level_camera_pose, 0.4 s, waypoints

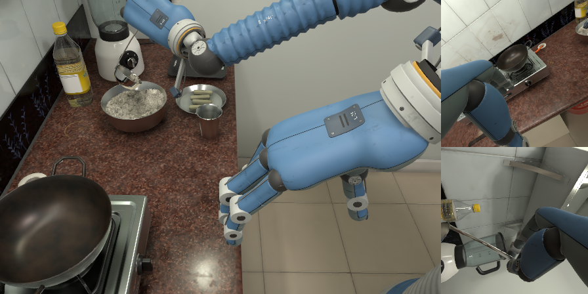R -199 421 983, -16 30 94, -78 -62 6, 0, tips 27 60 197, 38 83 199, 7 84 198, -22 84 192. L 116 436 331, 0 100 0, 100 0 -1, 154, tips 27 17 196, 37 -167 198, 7 -168 200, -22 -169 194. Camera 749, 0 69 73, 100 -1 0
R450605496484530594422438506000t500500500i500500500m500500500r500500500 L529609333500600500600500499154t500500500i500500500m500500500r500500500

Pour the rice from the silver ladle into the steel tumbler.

R459605491483530594421439506000t502521492i499486494m500494497r500497499
